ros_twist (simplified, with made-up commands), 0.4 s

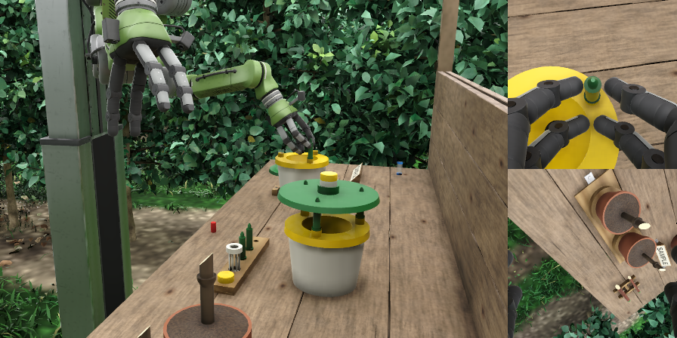R 343 -655 353, 19 -32 -93, 76 -56 34, 126, tips 18 -74 147, 18 74 147, -18 74 147, -18 -74 147. L 515 82 166, 59 -15 -79, -25 -97 0, 17, tips 19 17 146, 18 -16 147, -18 -10 146, -18 9 146. Base. Camera 610 -1312 453, -17 95 -25, 98 17 0

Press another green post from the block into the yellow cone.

right_twist: {linear: {x: -0.001, y: 0.000, z: 0.001}, angular: {x: 0.00, y: 0.00, z: 0.00}}
right_gripper: {position: 0.126}
right_thumb: {thumb_x: 0.000, thumb_y: 0.000, thumb_z: 0.000}
right_index: {index_x: 0.000, index_y: 0.000, index_z: 0.000}
right_middle: {middle_x: 0.000, middle_y: 0.000, middle_z: 0.000}
right_ring: {ring_x: 0.000, ring_y: 0.000, ring_z: 0.000}
left_twist: {linear: {x: 0.001, y: 0.000, z: 0.011}, angular: {x: 0.00, y: 0.00, z: 0.00}}
left_gripper: {position: 0.025}
left_thumb: {thumb_x: 0.000, thumb_y: -0.002, thumb_z: 0.003}
left_index: {index_x: 0.000, index_y: -0.004, index_z: 0.000}
left_middle: {middle_x: 0.000, middle_y: -0.008, middle_z: 0.001}
left_ring: {ring_x: 0.000, ring_y: 0.008, ring_z: 0.001}
cmd_vel: {linear: {x: 0.000, y: 0.000}, angular: {z: 0.000}}
